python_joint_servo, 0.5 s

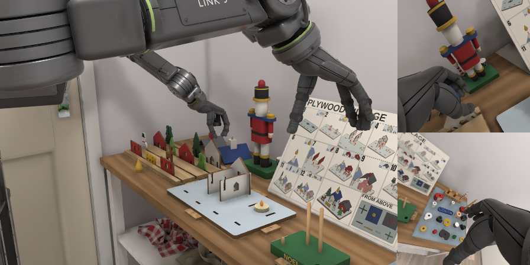R joints 66 84 -60 111 73 -63 29, 500 -400 1117, 0 0 -100, 100 0 0, 81, tips 13 -10 103, 18 89 104, 3 90 105, -11 90 102, -24 88 86. L joints 73 66 -108 103 25 -43 100, 528 328 902, 11 -16 -98, -93 -37 -4, 20, tips 12 -23 104, 20 -56 105, 5 -55 105, -8 -34 56, -17 -33 50. Torso joints 815. Base. Camera 203 -954 1280, 19 94 -27, 98 -21 -4
right.servo_j([1.144, 1.468, -1.051, 1.931, 1.266, -1.097, 0.509])
right.gripper.move(0.081)
right.move_thumb(0.013, -0.010, 0.103)
right.move_index(0.018, 0.089, 0.104)
right.move_middle(0.003, 0.090, 0.105)
right.move_ring(-0.011, 0.090, 0.102)
right.move_little(-0.024, 0.088, 0.086)
left.servo_j([1.274, 1.153, -1.877, 1.800, 0.444, -0.742, 1.738])
left.gripper.move(0.020)
left.move_thumb(0.012, -0.023, 0.104)
left.move_index(0.020, -0.056, 0.105)
left.move_middle(0.005, -0.055, 0.105)
left.move_ring(-0.008, -0.034, 0.056)
left.move_little(-0.017, -0.033, 0.050)
torso.move(0.815)
base.move(0.000, 0.000, 0.000)

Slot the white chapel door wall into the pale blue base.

right.servo_j([1.144, 1.467, -1.052, 1.929, 1.265, -1.097, 0.509])
left.servo_j([1.208, 1.256, -1.869, 1.655, 0.463, -0.453, 1.680])
left.move_thumb(0.013, -0.023, 0.104)
left.move_middle(0.004, -0.055, 0.105)
